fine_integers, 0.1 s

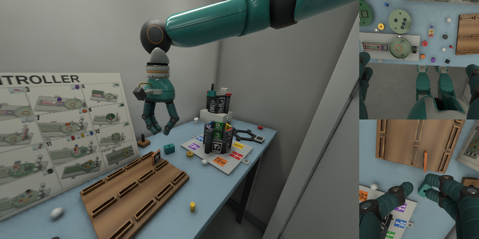R 459 -242 132, 0 0 -100, 92 40 0, 16, tips 0 -17 146, 12 16 147, -12 16 146. L 416 143 321, 0 0 -100, 0 -100 0, 126, tips 0 75 145, 12 -74 147, -12 -74 147. Base. Head -42 21. Camera 177 -62 290, 69 -63 -36, -67 -74 0
45923,-24152,13184,-17169,-26308,-71,1576,0,-1688,14576,1151,1595,14655,-1152,1600,14634,41555,14261,32146,-31406,-3,7,12610,0,7514,14544,1151,-7402,14656,-1152,-7403,14656,0,0,0,-7336,3665

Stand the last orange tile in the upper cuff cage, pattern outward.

46460,-22212,9884,-18078,-25694,-71,1601,0,-1626,14494,1151,1620,14660,-1151,1626,14639,41530,14264,32183,-31410,1,-3,12610,0,7514,14544,1151,-7402,14656,-1152,-7403,14656,-24,-23,0,-7332,3663
